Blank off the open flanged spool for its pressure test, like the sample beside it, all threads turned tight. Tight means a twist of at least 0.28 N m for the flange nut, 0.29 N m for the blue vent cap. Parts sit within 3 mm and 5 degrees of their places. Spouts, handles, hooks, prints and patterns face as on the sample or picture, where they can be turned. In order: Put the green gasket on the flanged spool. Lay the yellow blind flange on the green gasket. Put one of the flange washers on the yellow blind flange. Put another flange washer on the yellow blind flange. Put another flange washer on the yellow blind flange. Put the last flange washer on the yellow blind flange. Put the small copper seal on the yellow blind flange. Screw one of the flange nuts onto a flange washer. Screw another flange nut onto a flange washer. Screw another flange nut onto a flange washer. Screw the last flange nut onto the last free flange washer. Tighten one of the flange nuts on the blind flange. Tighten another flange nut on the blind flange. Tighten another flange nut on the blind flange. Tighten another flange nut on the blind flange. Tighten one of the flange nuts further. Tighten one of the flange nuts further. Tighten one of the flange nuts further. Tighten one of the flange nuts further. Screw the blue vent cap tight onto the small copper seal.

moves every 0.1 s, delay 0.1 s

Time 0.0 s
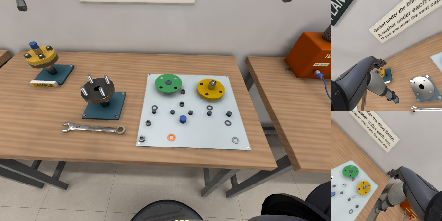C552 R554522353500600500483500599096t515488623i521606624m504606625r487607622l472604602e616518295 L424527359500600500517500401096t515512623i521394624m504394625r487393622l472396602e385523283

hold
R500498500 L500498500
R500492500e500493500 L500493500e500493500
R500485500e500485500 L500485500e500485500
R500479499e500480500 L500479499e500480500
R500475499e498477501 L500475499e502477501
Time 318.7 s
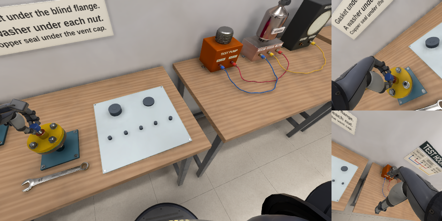C552 R554523353500600500483500599096t515488623i521606624m504606625r487607622l472604602e616519295 L390607321500600500537500407018t515471624i524437626m506438625r490457556l478458551e361550227

hold
L500503500
L499505500
L499505500
L500505499
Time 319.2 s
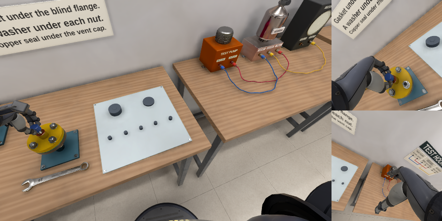C552 R554523353500600500483500599096t515488623i521606624m504606625r487607622l472604602e616519295 L390609321500600500537500407018t515471624i524437626m506438626r490457556l478458551e361550227

L500504499
L500503500
L500503500
L500502500
L500501500500503500500
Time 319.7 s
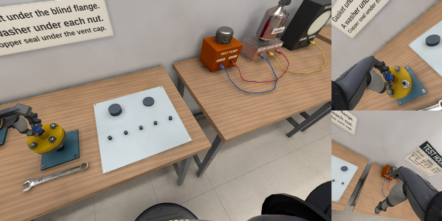C552 R554523353500600500483500599096t515488623i521606624m504606625r487607622l472604602e616519295 L390611321500600500537500407018t515471625i524438626m506438625r490457556l478458551e361550227

L500501500500509500500
L500501500499521500500
L500501500499532500500
L500501500500536500500
L500501500500536500500
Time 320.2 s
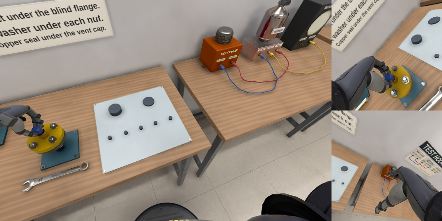C552 R554523353500600500483500599096t515488623i521606624m504606625r487607622l472604602e616519295 L390611321500600500500500400018t515471625i523438626m506439625r490457556l478458551e361550223

L500501500500536500500
L500501501500533500500
L500501501500520500500
hold
L500500500500501500500i498511496m501504497
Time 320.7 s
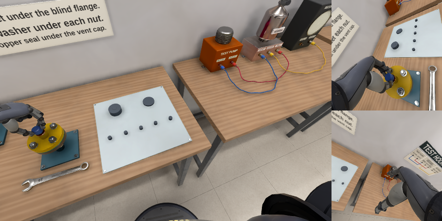C552 R554523353500600500483500599096t515488623i521606624m504606625r487607622l472604602e616519295 L390611321500600500451500413018t516471625i523438626m506440625r490457556l478458551e361550225

hold
hold
L501500499t501487497i499508498m500503499
L502500499t500496499i500502499m500501500
L501500503497500502500t500501500i500499500m499500500
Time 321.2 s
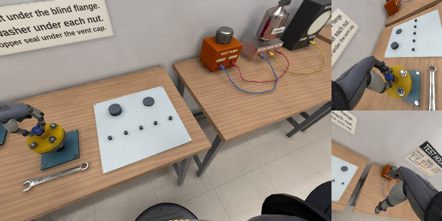C552 R554523353500600500483500599096t515488623i521606624m504606625r487607622l472604602e616519295 L390611321500600500451500413019t515471625i523437626m507438625r490457556l478458551e361550225

L500500506493500503500t500502500i500498500m500498500
L499500511492500504500t500503500i500496500m500497500
L498500516493500505500t500503499i500494500m500495500
L501500519496500503500t499506499i500491500m500491500r500500503l500501504
L506500519r500502506l500501503
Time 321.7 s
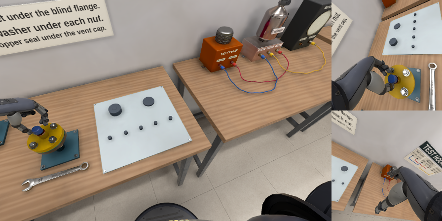C552 R554523353500600500483500599096t515488623i521606624m504606625r487607622l472604602e616519295 L389611326493599488451487414033t515481625i524432626m506434625r490457556l478459551e361550234

L512500515m500494501r500501504l501502506
L517499509500500500500t502495499r500502505l501501504
L519499499t505492499m500499500r500502504l500500503
L518499490t509492500l500500502
L512500482t512497501r500500502
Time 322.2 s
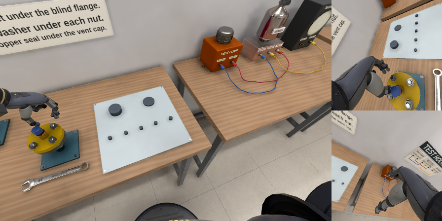C553 R554523353500600500483500599096t515488623i521606624m504606625r487607622l472604602e617519294 L395611330493599488451486414037t506479622i524426626m506427625r490460564l478460558e362550241

L502501478t512502502i500501500
L490501483t507505501l501500501
L483500491t503505501r500500501
L482501502t498504501
L485501511t495503501
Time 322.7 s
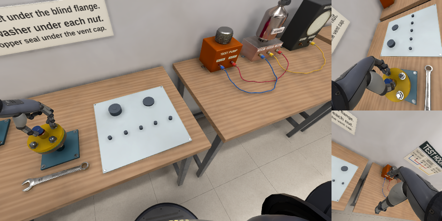C552 R554523353500600500483500599096t515488623i521606624m504606625r487607622l472604602e616519295 L393611323493599488451486414037t522480624i524427626m506427625r490460566l479461559e361550235

L493500516t493501500
L502499519t493497499
L510499516t495493499
L517499510t498490499
L520499500t502490499
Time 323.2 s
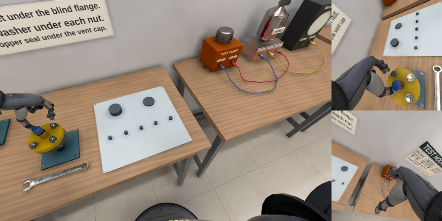C552 R554523353500600500483500599096t515488623i521606624m504606625r487607622l472604602e617519295 L392612330493599488451486414045t510487624i524427626m506427625r490460566l479461560e362551240

L519499491t507491500
L511500483t510496501
L502500479t511501501
L491501483t506505501
L483501490t503509502
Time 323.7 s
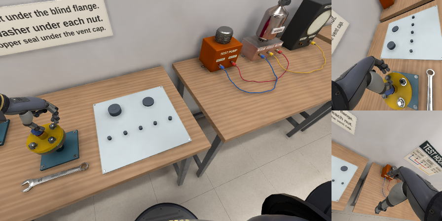C552 R554523353500600500483500599096t515488623i521606624m504606625r487607622l472604602e616519295 L396611325493599488451486414029t518472623i524427626m506427625r490460566l479461560e361551237

L481501500t499509501
L483501510t495510501
L491501517t492506500e500497515
L500500520t491500500
L510499516t492495500
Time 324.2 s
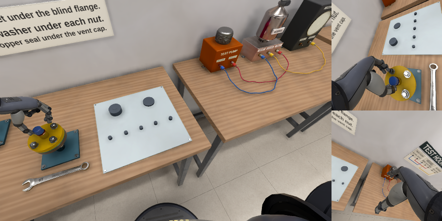C552 R554523353500600500483500599096t515488623i521606624m504606625r487607622l472604602e617519295 L390612328493599488451486414047t518489625i524427626m506427625r490460566l479461560e361551237

L517499510t496491500
L520499501t501489500
L519499491t506488500
L512500483t511492500
L504501479t515499501
